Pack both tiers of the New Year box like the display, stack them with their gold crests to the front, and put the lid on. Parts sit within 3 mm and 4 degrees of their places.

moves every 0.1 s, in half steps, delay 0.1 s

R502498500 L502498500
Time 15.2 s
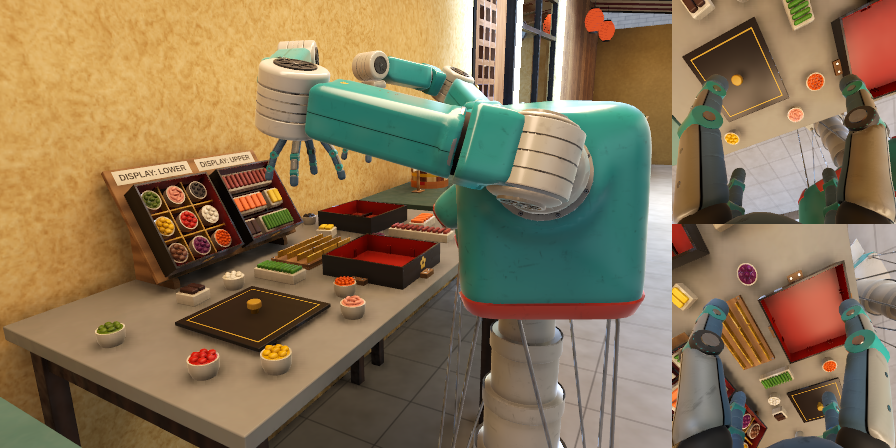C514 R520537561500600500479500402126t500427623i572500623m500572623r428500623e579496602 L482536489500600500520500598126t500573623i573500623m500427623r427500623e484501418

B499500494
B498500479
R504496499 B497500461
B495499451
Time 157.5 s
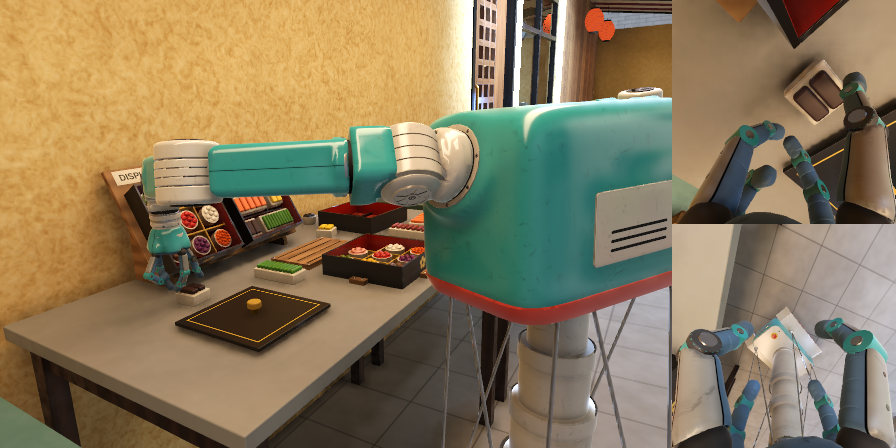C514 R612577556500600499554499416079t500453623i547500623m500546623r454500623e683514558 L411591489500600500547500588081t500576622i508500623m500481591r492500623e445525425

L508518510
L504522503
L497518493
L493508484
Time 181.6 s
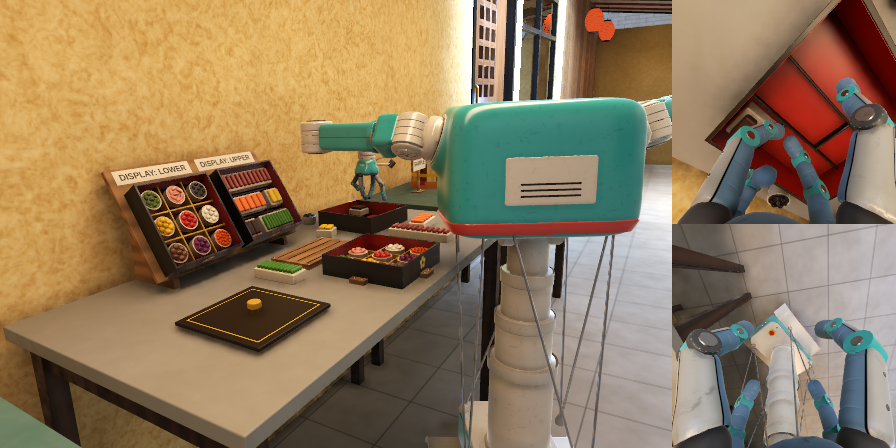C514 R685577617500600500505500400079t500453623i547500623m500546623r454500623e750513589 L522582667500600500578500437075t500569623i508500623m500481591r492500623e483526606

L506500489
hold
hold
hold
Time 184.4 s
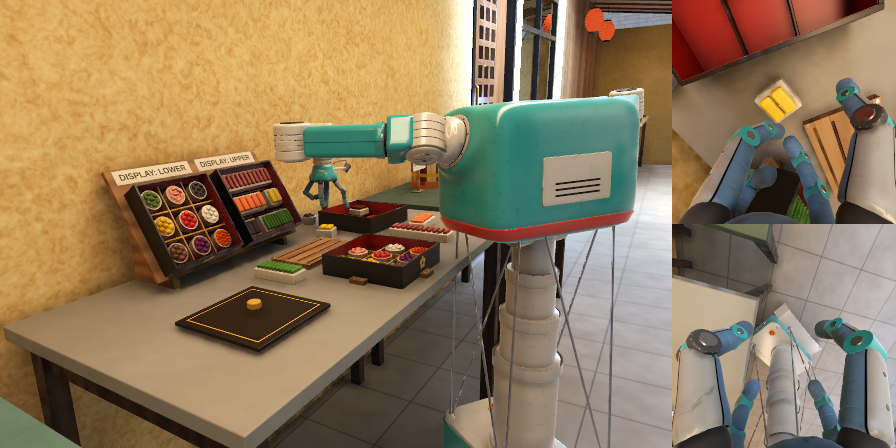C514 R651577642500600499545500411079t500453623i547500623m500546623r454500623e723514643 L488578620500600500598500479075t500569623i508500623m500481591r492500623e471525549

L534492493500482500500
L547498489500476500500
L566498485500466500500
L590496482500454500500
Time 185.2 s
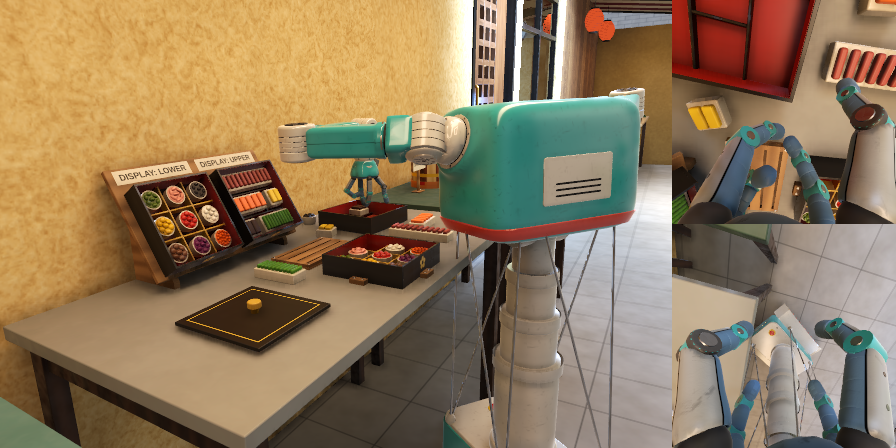C514 R651577642500600500545500411079t500453623i547500623m500546623r454500623e723514642 L520576613500600500593500538075t500569623i508500623m500481591r492500623e474526556

L615498475498436500500
L605508477498442500500
L592522480500450500500
L564540485500464500500
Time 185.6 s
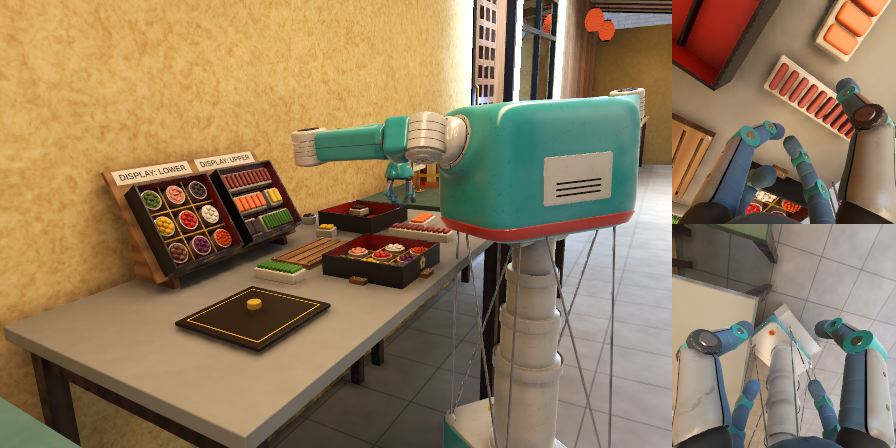C514 R651577642500600500545500411079t500453623i547500623m500546623r454500623e723514642 L545578608500600500567500574075t500569623i508500623m500481591r492500623e481530570

L539552490500478500500e520532522
L518544493500490500500
L507528497500496500500
L502512498
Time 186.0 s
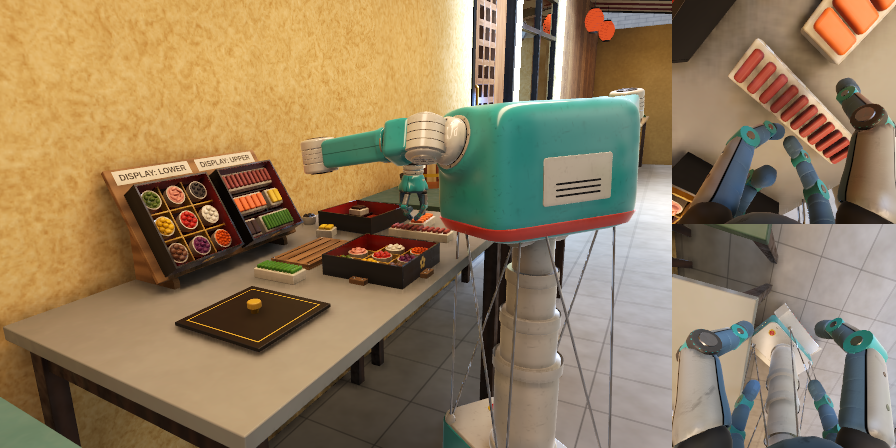C514 R651577642500600500545500411079t500453623i547500623m500546623r454500623e723514642 L552588606499600500556501583075t500569623i508500623m500481591r492500623e486536577

L500502498
hold
hold
L500498500t500502501i509500500r491500500
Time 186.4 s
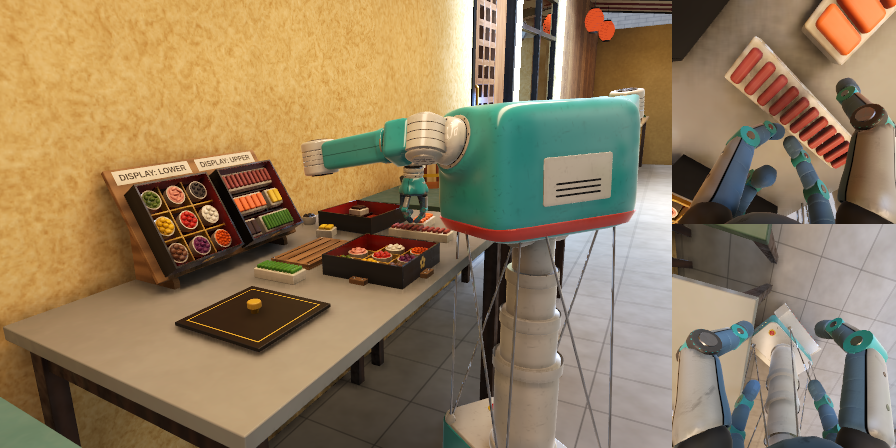C514 R651577642500600500545500411079t500453623i547500623m500546623r454500623e723514642 L552589606500600500555501583075t500569623i508500623m500481591r492500623e486538577

hold
Lt500503500
Lt500503499i508500499r491500500
Li510500500r490500500
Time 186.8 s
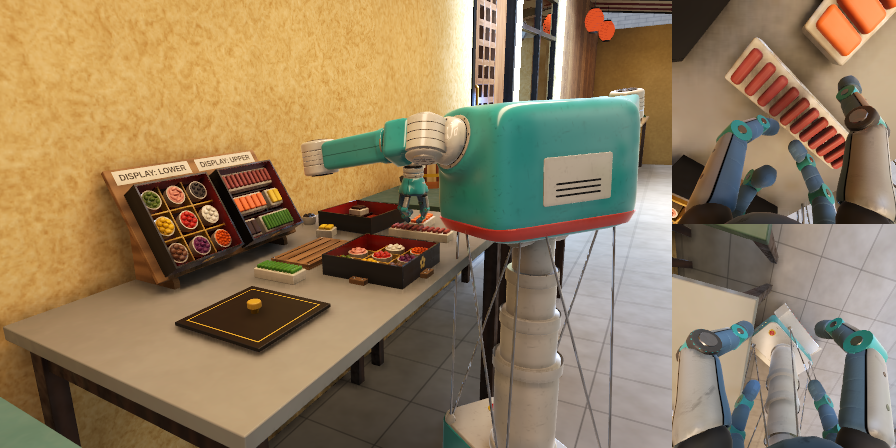C514 R651577642500600500545500411079t500453623i547500623m500546623r454500623e723514642 L552589606500600500555501583078t500572623i516500623m500481591r484500623e486538577

Li510500500r489500500
Li510500501r490500501
hold
hold
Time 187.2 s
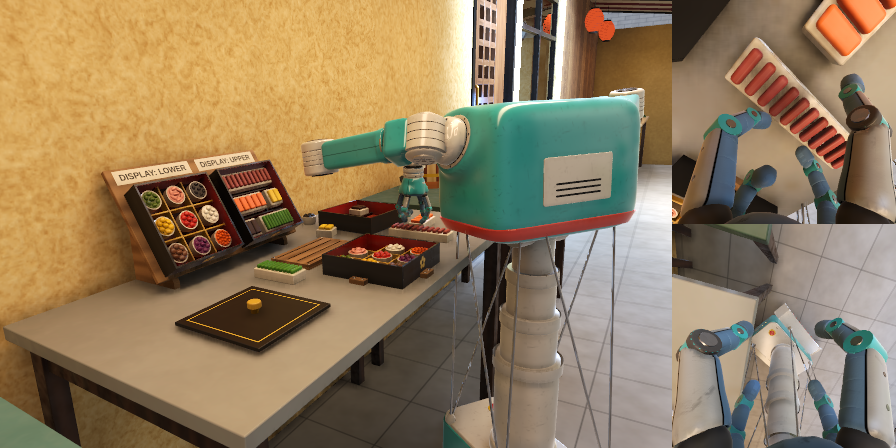C514 R651577642500600500545500411079t500453623i547500623m500546623r454500623e723514642 L552589606500600500555501583079t500574623i527500623m500481591r473500623e486538577

L502502488
L503512476
L504524472500500498500
L503532476
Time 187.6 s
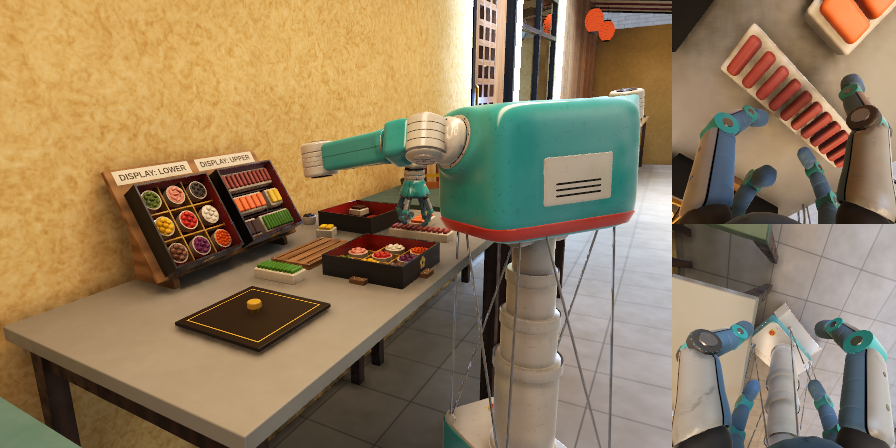C514 R651577642500600500545500411079t500453623i547500623m500546623r454500623e723514642 L553591603500600500555500583079t500574623i529500623m500481591r470500623e486539576

L501532486
L501528494
L500516498
hold
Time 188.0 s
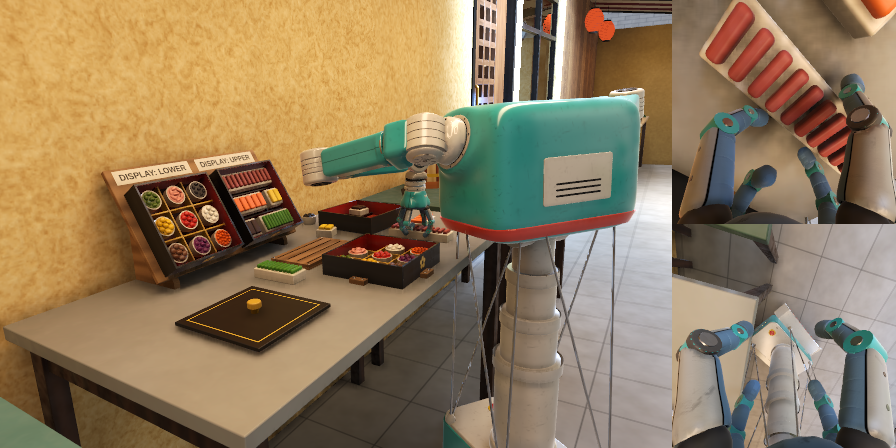C514 R651577642500600499545500411079t500453623i547500623m500546623r454500623e723514642 L553598600500600500555500583079t500574623i529500623m500481591r470500623e485544573

L500498500
hold
Lt500495501
Lt500488501
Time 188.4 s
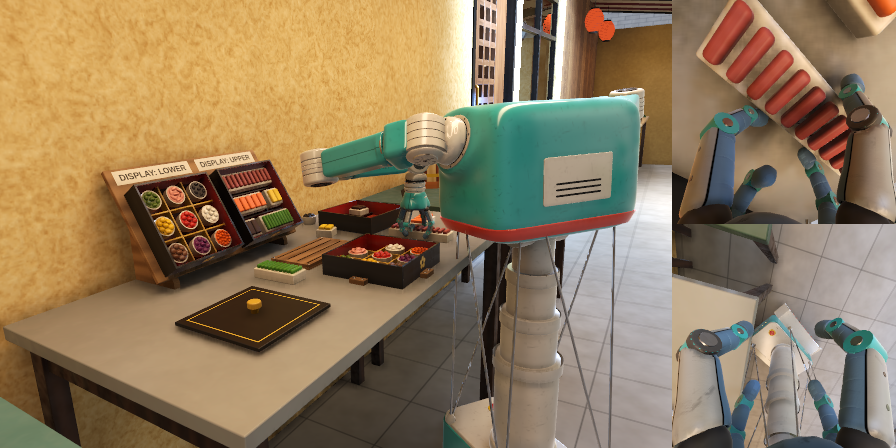C514 R651577642500600500545500411079t500453623i547500623m500546623r454500623e723514642 L553599601500600500555500583079t500574623i529500623m500481591r470500623e485544573

Lt500488500
Lt500486499
Lt500485497
Lt500483497i501500500r500500499
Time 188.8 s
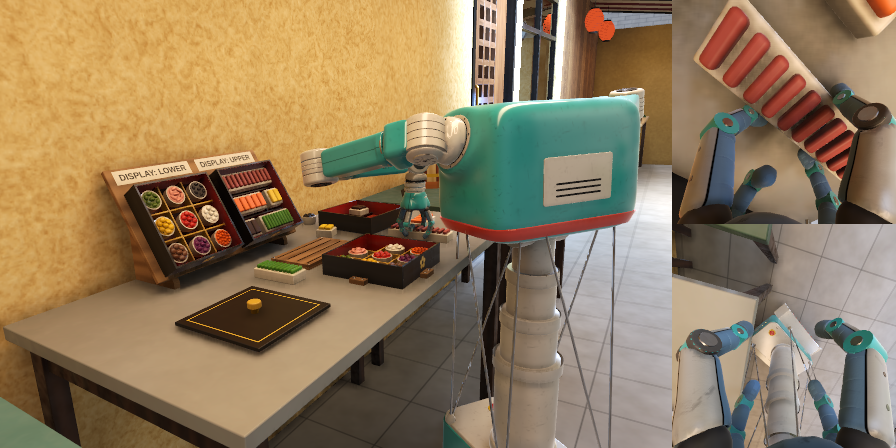C514 R651577642500600500545500411079t500453623i547500623m500546623r454500623e723514642 L553599601500600500555500583068t500563622i529500623m500481591r470500623e485544573

Lt500483499i502500499
Lt500483503
Lt500484506i503500499r499500500
Lt500486507i503500500
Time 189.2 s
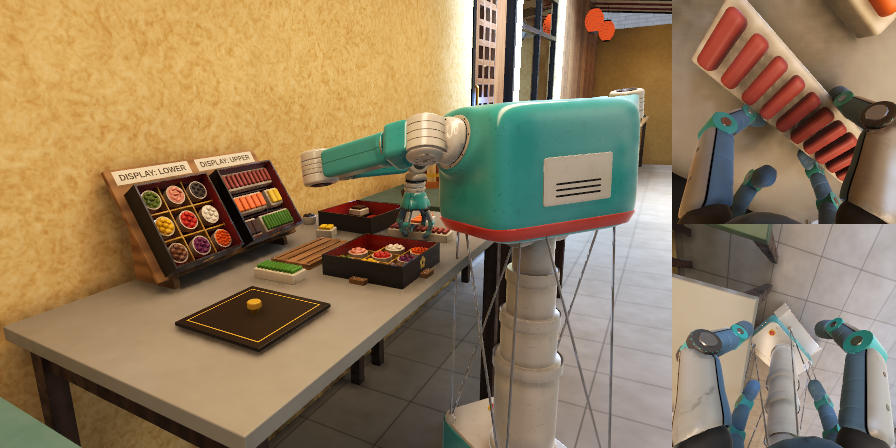C514 R651577642500600499545500411079t500453623i547500623m500546623r454500623e723514642 L553599601500600499555500583067t500561621i530500622m500481591r471500623e485544573

hold
hold
hold
L500490498
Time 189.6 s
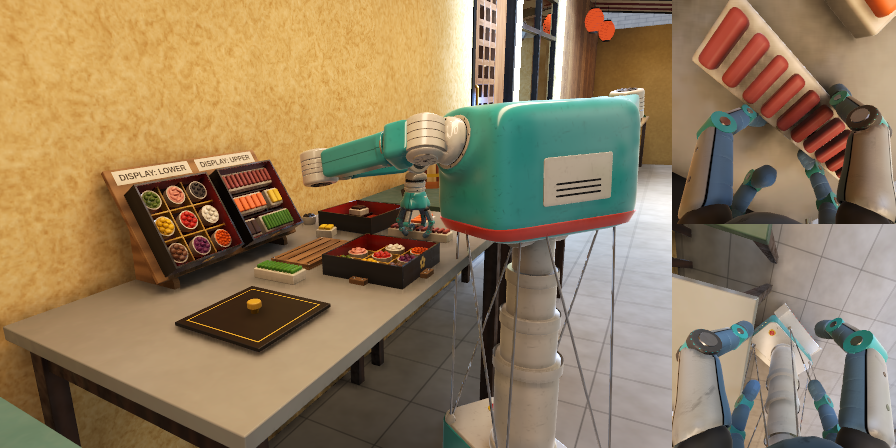C514 R651577642500600500545500411079t500453623i547500623m500546623r454500623e723514642 L553599601501600500555500583068t500562625i530500622m500481591r471500623e485544573

L500478498
L500458502
L499438506500494500500
L492418519500480500500
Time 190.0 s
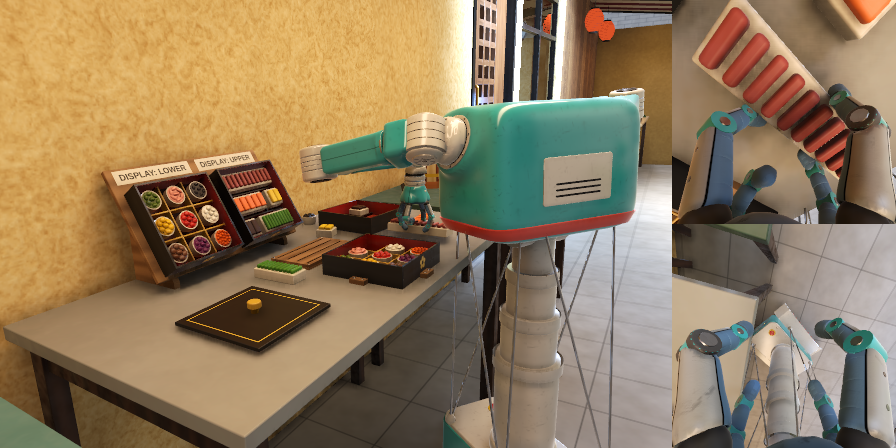C514 R651577642500600499545500411079t500453623i547500623m500546623r454500623e723514642 L553592601500600500555500584068t500562625i530500622m500481591r471500623e485541574

L485412532500468500500
L479434541500458500500
L477464544500454500500
L479484541500458500500
